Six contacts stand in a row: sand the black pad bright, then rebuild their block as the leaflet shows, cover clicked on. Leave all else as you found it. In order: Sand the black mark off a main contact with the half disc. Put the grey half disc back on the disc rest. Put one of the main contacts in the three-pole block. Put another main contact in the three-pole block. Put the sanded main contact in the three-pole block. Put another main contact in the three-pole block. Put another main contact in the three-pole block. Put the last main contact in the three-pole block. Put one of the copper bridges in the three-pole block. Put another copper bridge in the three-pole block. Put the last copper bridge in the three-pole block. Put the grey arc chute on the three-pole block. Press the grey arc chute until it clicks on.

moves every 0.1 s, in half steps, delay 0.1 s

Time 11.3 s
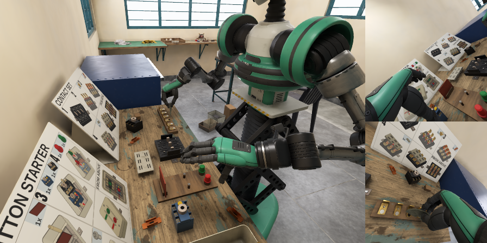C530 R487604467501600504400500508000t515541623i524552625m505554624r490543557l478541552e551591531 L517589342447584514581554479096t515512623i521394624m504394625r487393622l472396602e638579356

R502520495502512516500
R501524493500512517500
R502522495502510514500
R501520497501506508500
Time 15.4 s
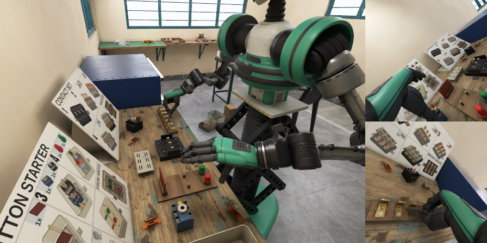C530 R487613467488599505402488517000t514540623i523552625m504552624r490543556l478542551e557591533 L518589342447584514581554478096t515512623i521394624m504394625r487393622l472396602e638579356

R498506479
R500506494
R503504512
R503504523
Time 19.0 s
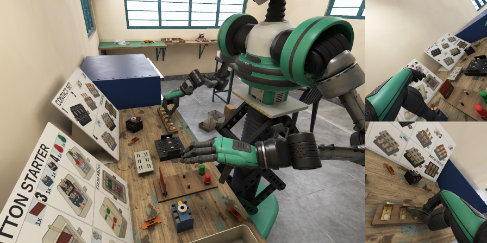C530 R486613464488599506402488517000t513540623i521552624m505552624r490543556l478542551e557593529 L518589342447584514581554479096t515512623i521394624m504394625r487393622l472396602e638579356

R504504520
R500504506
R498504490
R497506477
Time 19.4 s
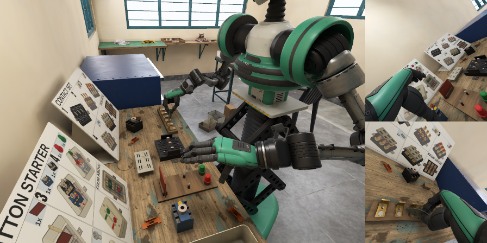C530 R487613467489599505402488517000t514540623i521552624m505553624r490543556l478542551e558592532 L518589342447584514581554478096t515512623i521394624m504394625r487393622l472396602e638579356

R497506477
R500506494
R503506512t503521491m500491496
R503504523
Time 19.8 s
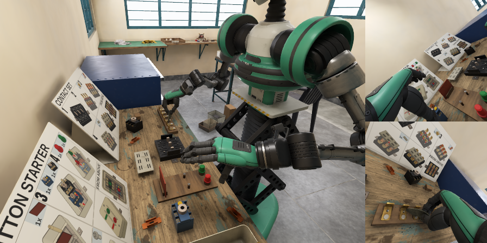C530 R486613464488599506402488517000t513540623i521551624m505552624r490543556l478542551e557593529 L518589342447584514581554479096t515512623i521394624m504394625r487393622l472396602e638579356

R503504523
R500504506
R499504487
R497506477
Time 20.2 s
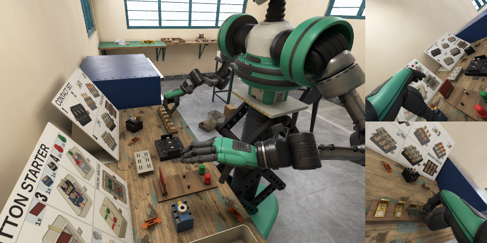C530 R487613467489599505402488517000t513540623i521551624m505553625r490543556l478542551e559592532 L518589342447584514581554478096t515512623i521394624m504394625r487393622l472396602e638579356

R497508477
R500506483
hold
hold
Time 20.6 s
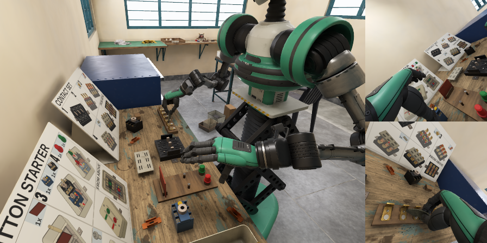C530 R486613463488599506402488517000t513540623i521551624m505553624r490543556l478542551e557593528 L518589342447584514581554478096t515512623i521394624m504394625r487393622l472396602e638579356

R500508500
R501508502
R502506510
R503506518
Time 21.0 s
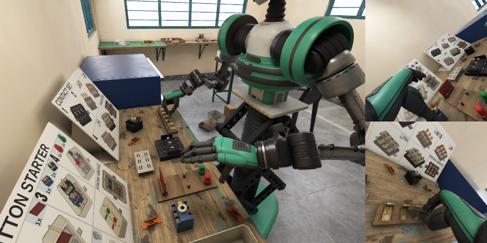C530 R486613463488599506402488517000t513540623i521551624m505553624r490543556l478542551e557593528 L518589342447584514581554478096t515512623i521394624m504394625r487393622l472396602e638579356

R503504523i499488495m500490494
R503504523
R500504506
R499504487
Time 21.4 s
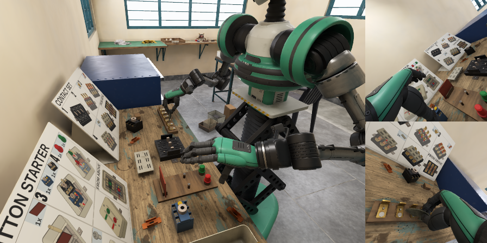C530 R487613467489599505402488517000t514540623i523551624m506553625r490543556l478542551e559592532 L517589342447584514581554479096t515512623i521394624m504394625r487393622l472396602e638579356

R497506477
R498506479
R500506494
R503506512
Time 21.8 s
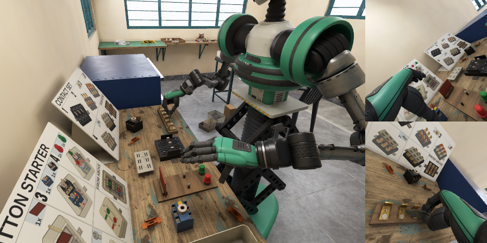C530 R486613464488599506402488517000t513540623i523551625m506553624r490543556l478542551e558593528 L518589342447584514581554478096t515512623i521394624m504394625r487393622l472396602e638579356

R504504522
R503504523
R500504506t504521491
R499504487
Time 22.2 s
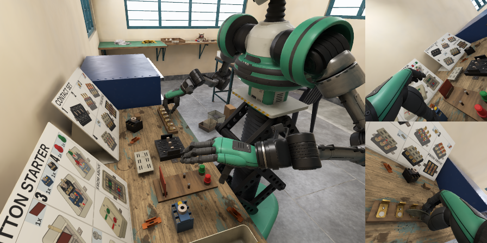C530 R487613467489599505402488517000t513540623i523551625m506553624r490543556l478542551e559592531 L518589342447584514581554479096t515512623i521394624m504394625r487393622l472396602e638579356

R497506477
R497506475
hold
R500508494
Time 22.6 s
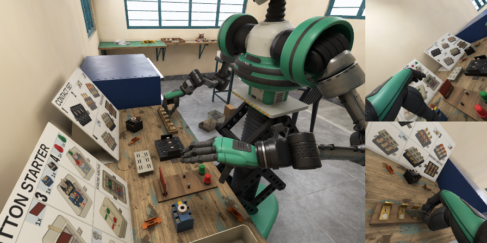C530 R486613464488599506402488517000t513540623i523551625m506553624r490543556l478542551e558593528 L518589342447584514581554478096t515512623i521394624m504394625r487393622l472396602e638579356

hold
hold
R500478500500500500500t505521491
R492458501500496504500
R454462510500486526500
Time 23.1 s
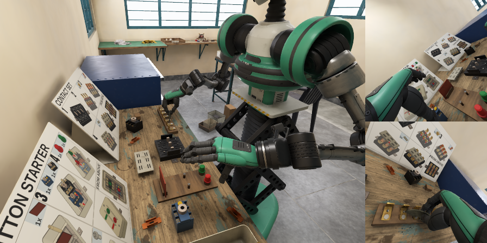C530 R487611464489599506402488517000t514540623i523551625m506553624r490543556l478542551e557594527 L518589342447584514581554478096t515512623i521394624m504394625r487393622l472396602e638579356

R416484523499472546500
R396504535493464557500
R393518541486460557500e512428601
R403524539484462556500e519448568
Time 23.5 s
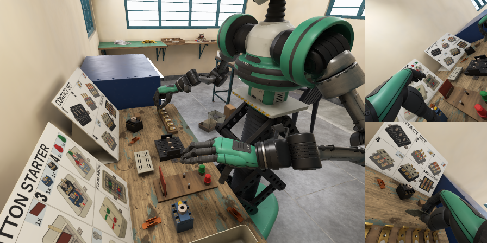C530 R471607467462592500408462501000t514540623i523551625m506553624r490543556l478542551e556587540 L517589342447584514581554479096t515512623i521394624m504394625r487393622l472396602e638579356

R415524534486466551500
R434524524491476536500
R451516518496486521500
R472508511497494510500
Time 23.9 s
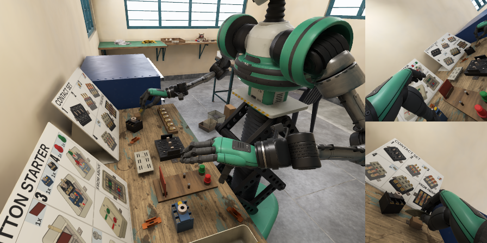C530 R452611474436574480427433486000t514540623i523551625m506553624r490543556l478542551e560581547 L517589342447584514581554479096t515512623i521394624m504394625r487393622l472396602e638579356

hold
Rt506521491i497488494
hold
hold
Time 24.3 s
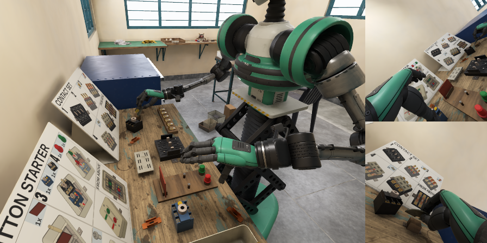C530 R448612475433571478430430485000t514540623i524551625m506553624r490543556l478542551e560583545 L517589342447584514581554478096t515512623i521394624m504394625r487393622l472396602e638579356

hold
hold
R497504499t505517493i496490495m499493496
R497510499t504514495i497492496m499494497
R500516500498500501500t504512496i497493497m500495497
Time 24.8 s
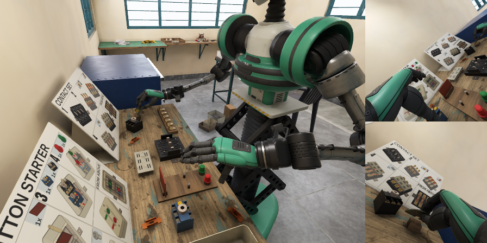C530 R448612475433571478430430485000t515540623i524551624m506553624r490543556l478542551e560583545 L517589342447584514581554478096t515512623i521394624m504394625r487393622l472396602e638579356

R503518501t504510496i498493497
R503516501t504509497i498494498m500496498
R503514503t504508498i499494498m499497499
R503516501i499495498
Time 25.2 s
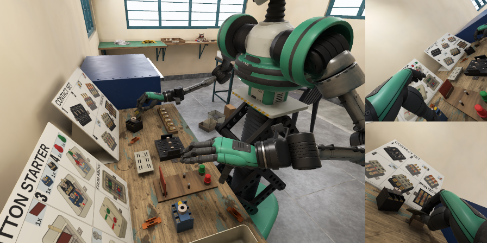C530 R448615475433571477431429485000t515539623i523552625m507553624r490543556l478542551e563586542 L517589342447584514581554478096t515512623i521394624m504394625r487393622l472396602e638579356

R501516502
R498514501t503509497i499496498m500498499
R497516499
R496516500t502509497
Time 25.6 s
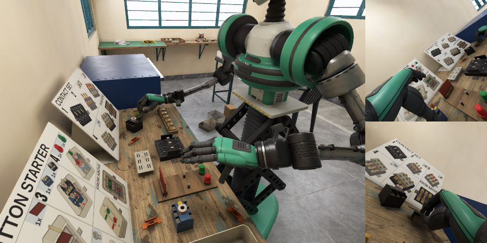C530 R449618475433570477431429485000t516537624i523552625m506554624r490543556l478542551e565587540 L518589342447584514581554478096t515512623i521394624m504394625r487393622l472396602e638579356

R496514500
R497510499t501509497
Rm500494498
R500508500t500508497
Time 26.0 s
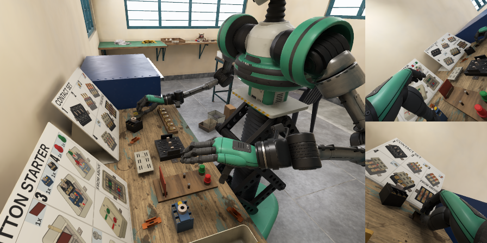C530 R448619475432570477431429485003t516537624i523553625m507557625r490543556l478542551e565589538 L518589342447584514581554479096t515512623i521394624m504394625r487393622l472396602e638579356

hold
Rt500506498i499496499m499496498
Rt500502500i500499500m500499500
R501510502t501500500i500501500m500501500
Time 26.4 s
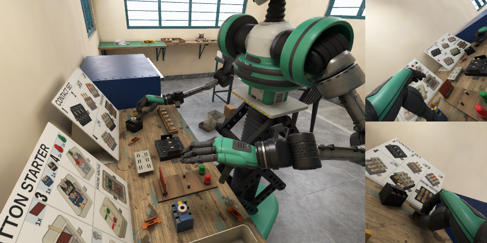C530 R448619475432570477431429486003t516537624i523553625m507556625r490543556l478542551e565589538 L518589342447584514581554479096t515512623i521394624m504394625r487393622l472396602e638579356

R503510501t501500500i500502500m500502500e498496505
Rt500500499i500502500m500502500e498496505
R501504502t500500499i500502500m500502500
R503502501t500496500i500507500m500505500r500499501l500499501
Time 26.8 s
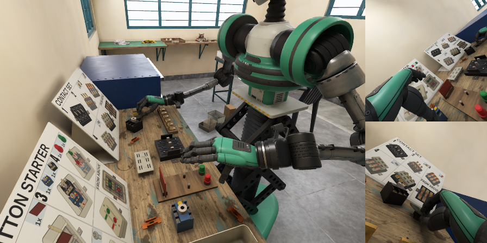C530 R448620475433570477431429485009t516534625i524556625m507559625r490543556l478542551e565588538 L517589342447584514581554478096t515512623i521394624m504394625r487393622l472396602e638579356

R507500501t499496500i500508500m499505500r500497503l501498504
R512496504t499496500i500508500r500498506l500499503
R515492505t499499500i500503500m500501500r500499504l501498505
R517488506m500499500r500500503l500500503
